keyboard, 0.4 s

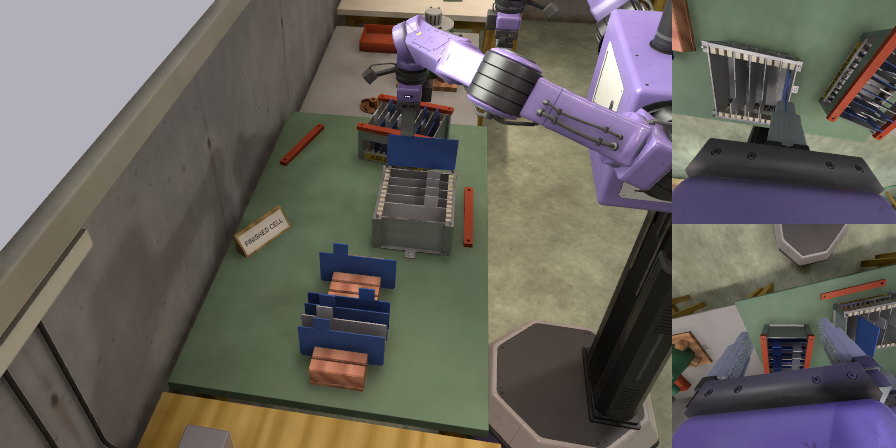R 368 652 1295, 0 100 0, -21 0 -98, 94. L 142 731 1136, 0 100 0, 18 0 98, 1. Base. Camera 944, -1 66 75, 100 2 0

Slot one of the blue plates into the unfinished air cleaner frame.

L> f7 w1 x1
